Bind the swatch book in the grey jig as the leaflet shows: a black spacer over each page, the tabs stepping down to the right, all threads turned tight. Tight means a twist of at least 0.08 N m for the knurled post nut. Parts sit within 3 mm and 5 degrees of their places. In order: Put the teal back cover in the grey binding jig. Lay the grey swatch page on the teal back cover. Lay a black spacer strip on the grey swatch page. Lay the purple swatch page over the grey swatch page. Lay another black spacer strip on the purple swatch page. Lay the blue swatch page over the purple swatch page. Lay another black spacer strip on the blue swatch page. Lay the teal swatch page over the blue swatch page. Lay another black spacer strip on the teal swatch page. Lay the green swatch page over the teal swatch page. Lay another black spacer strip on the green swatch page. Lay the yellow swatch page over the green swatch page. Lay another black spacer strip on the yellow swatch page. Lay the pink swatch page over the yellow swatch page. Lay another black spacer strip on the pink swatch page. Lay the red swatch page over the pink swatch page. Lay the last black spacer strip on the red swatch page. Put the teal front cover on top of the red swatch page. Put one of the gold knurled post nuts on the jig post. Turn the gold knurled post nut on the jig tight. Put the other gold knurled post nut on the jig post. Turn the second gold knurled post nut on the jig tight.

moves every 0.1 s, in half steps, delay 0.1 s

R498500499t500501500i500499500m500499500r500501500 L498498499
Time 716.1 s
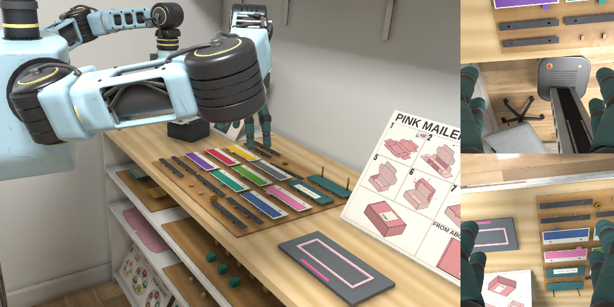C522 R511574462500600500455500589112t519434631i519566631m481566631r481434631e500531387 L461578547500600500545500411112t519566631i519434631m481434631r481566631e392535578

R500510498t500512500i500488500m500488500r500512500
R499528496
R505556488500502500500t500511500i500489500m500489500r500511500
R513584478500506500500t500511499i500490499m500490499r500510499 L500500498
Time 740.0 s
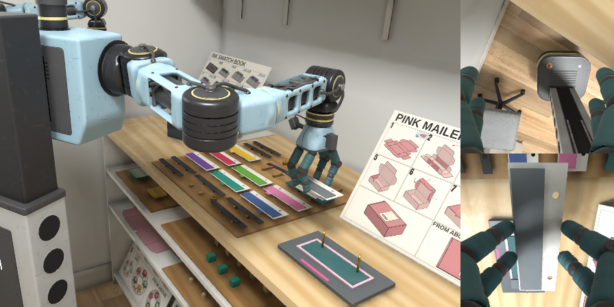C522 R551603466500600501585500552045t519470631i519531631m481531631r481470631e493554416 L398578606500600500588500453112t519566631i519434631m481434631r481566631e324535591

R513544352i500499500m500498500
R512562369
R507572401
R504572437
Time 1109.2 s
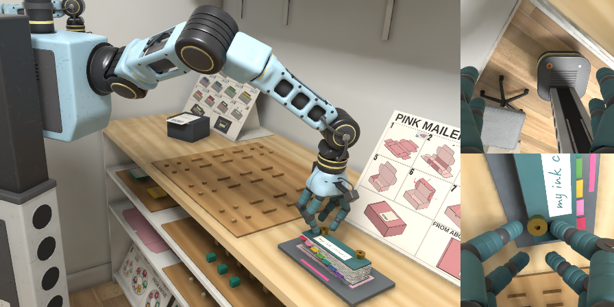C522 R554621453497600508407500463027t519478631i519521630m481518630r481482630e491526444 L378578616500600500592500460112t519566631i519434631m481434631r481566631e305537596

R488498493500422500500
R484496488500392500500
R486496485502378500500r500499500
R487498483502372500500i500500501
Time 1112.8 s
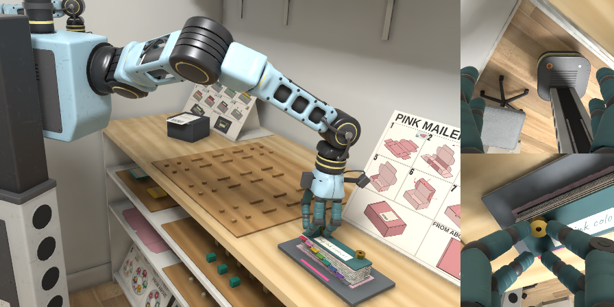C522 R552621448492600499510500401010t518488631i519515631m481511630r481489630e489530440 L378578616500600500592500460112t519566631i519434631m481434631r481566631e305537596

R498498507500554500500t500499501i500501501m500503501r500497501e500500500
R498500507500554500500
R500500506500550500500i500501500
R499500504500536500500
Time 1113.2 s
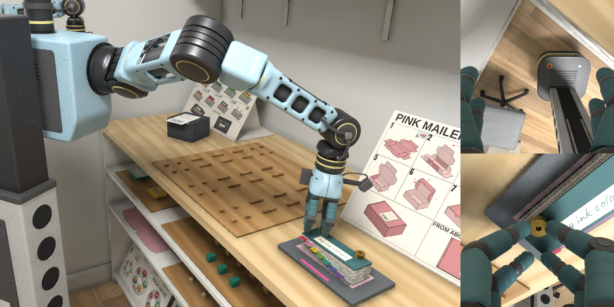C522 R552621450492600501481500402012t518487631i519515631m481512631r481488630e489529440 L378578616500600500592500460112t519566631i519434631m481434631r481566631e305537596

Rt500502499i500499500
hold
Rt500500499i500499500
Rt500501500
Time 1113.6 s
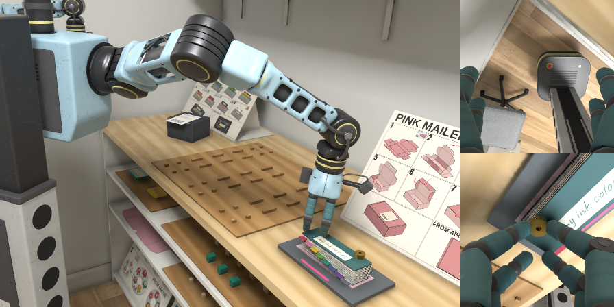C522 R552621450492600502469500405012t518488631i519516631m481513631r481488631e490529441 L378578616500600500592500460112t519566631i519434631m481434631r481566631e305537596

hold
Rm500499500r500501500
hold
Rt500501500m500499500
Rt500500499i500499500m500501500r500499500
Rt500498500i500502500m500504500r500496500
Rt500496500i500504500m500506500r500494500
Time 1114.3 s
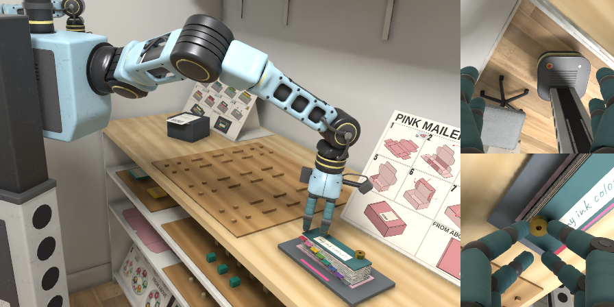C522 R552621450492600502469500405015t518486632i519517631m481512631r481488631e489529441 L378578616500600500592500460112t519566631i519434631m481434631r481566631e305537596

Rt500492499i500508499m500508500r500492500
Rt500492499i500508500
Rt500496499i500508500r500495500
Ri500506500m500502500
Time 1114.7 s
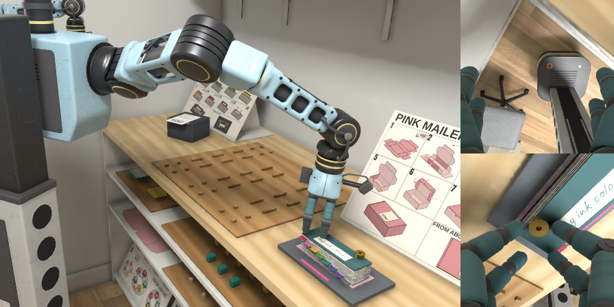C522 R552621450492600502470500405029t518478631i519523630m481520631r481480631e490529441 L378578616500600500592500460112t519566631i519434631m481434631r481566631e305537596

R497500497500484500500t500501500
R496500493502462500500i500502500m500501500
R496498493502456500500i500500501
R496498493
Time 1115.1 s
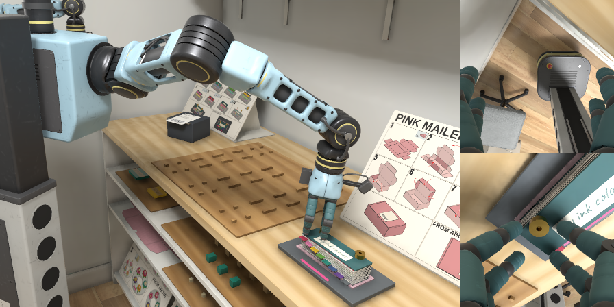C522 R552621450492600502479500402033t518478631i519527630m481521631r481478631e489529440 L378578616500600500592500460112t519566631i519434631m481434631r481566631e305537596

R497500495500482500500i500499501
Ri500498501
hold
R500500500500500500500
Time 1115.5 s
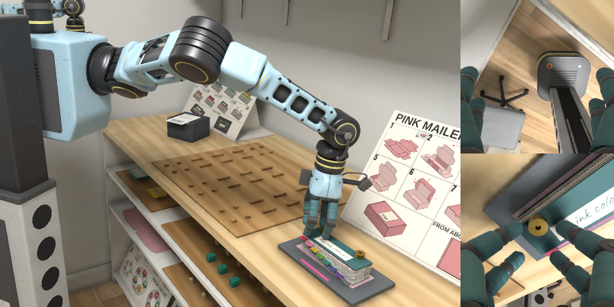C522 R551621449492600501490500400031t518478631i519526631m481521631r481478631e489530440 L378578616500600500592500460112t519566631i519434631m481434631r481566631e305537596

Rt500502500i500497500m500498500r500502500
Rt500504500i500488499m500495500r500504500
R498502499t500504500r500504500
Rt500504500i500494499m500495500r500504500
Rt500504500i500495500m500496500r500504500
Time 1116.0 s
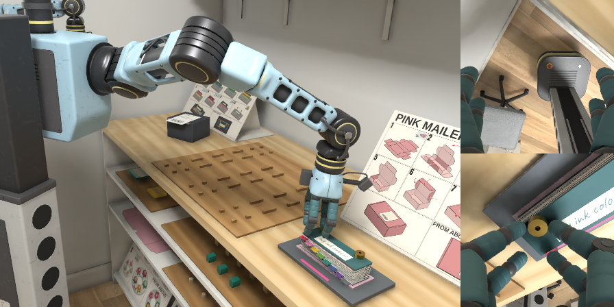C522 R552621449492600500490500400019t518482631i519517631m481517631r481482631e489530440 L378578616500600500592500460112t519566631i519434631m481434631r481566631e305537596

R498500500t500504500r500504500
Rt500502499i500495498m500496498r500504498
Rt500506498i500488496m500490496r500509497
Rt500510496i500483493m500486494r500514494
Rt500508497i500485495r500511496
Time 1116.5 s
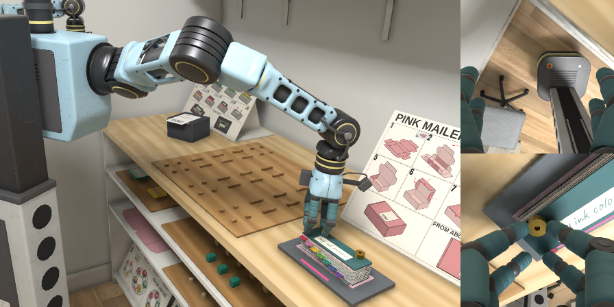C522 R551621449492600500490500400013t518486630i519514630m481512629r481487629e489530440 L378578616500600500592500460112t519566631i519434631m481434631r481566631e305537596

Rr500508497
Rt500506498m500495499r500505499
Rt500505498i500489496m500497499r500503499
R498498500500510500500i500489496m500497499
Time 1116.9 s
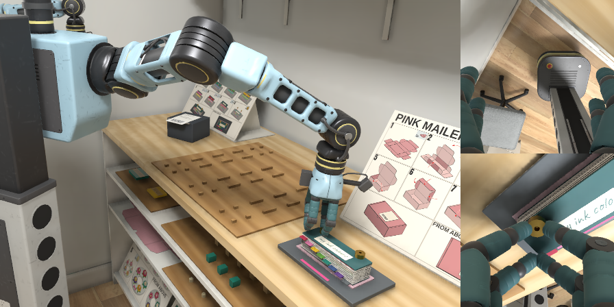C522 R552621449492600501490500400009t518488630i519512630m481505627r481494628e489530440 L378578616500600500592500460112t519566631i519434631m481434631r481566631e305537596

R499500502500522500500t500505498i500490496m500497499r500502499
R497500505500532500500m500498499
R498500507500540500500
R500500506500542500500t500507498m500496499r500504499
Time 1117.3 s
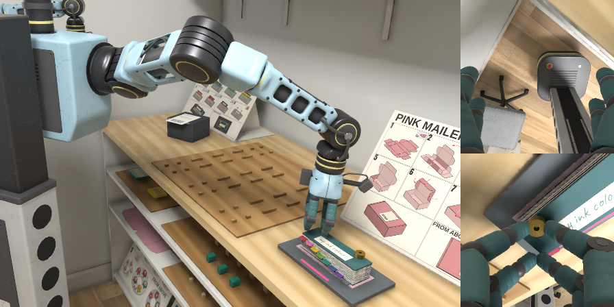C522 R552621449492600501482500402011t518486630i519513631m481506628r481493628e489530440 L378578616500600500592500460112t519566631i519434631m481434631r481566631e305537596

R500498506500544500500t500505499m500498499r500502499
R499498504500534500500
Rt500503499i500493498m500501500r500499500
Rt500503499i500495498m500502501r500498501
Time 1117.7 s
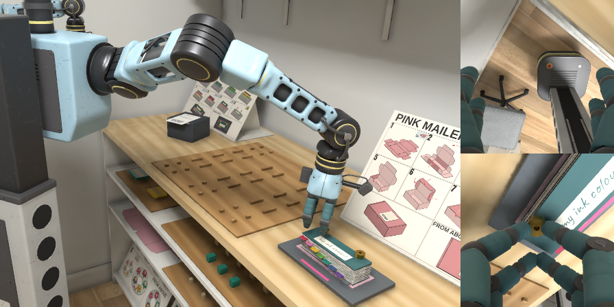C522 R552621450492600503461500408008t518487630i519512630m481505628r481494628e490529441 L378578616500600500592500460112t519566631i519434631m481434631r481566631e305537596

R498500500t500502499i500495499m500502501r500498501
Ri500495498
Ri500494498
Rt500504499m500499500r500501500
